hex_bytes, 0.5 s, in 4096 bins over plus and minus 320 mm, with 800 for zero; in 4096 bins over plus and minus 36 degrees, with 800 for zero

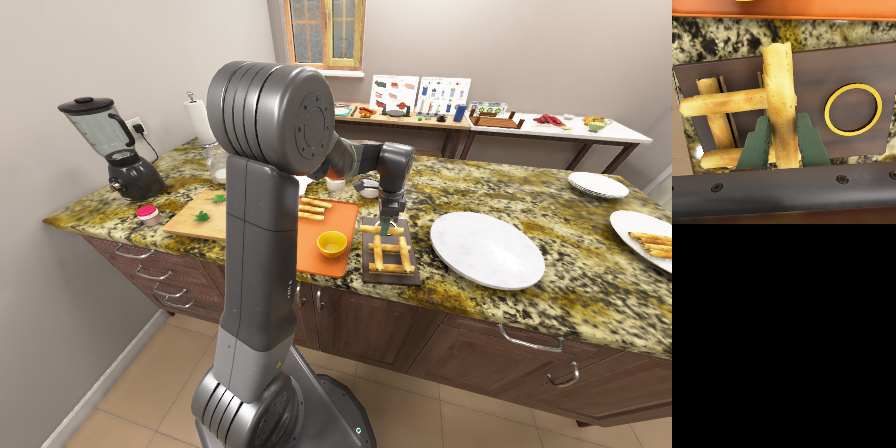R 146 472 505, -1 100 1, 10 -1 99, 25. Base. Head -42 42. Camera 643, 0 67 74, 100 0 0

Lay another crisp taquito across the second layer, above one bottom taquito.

7507C38397FF8107BFC70800800800800800
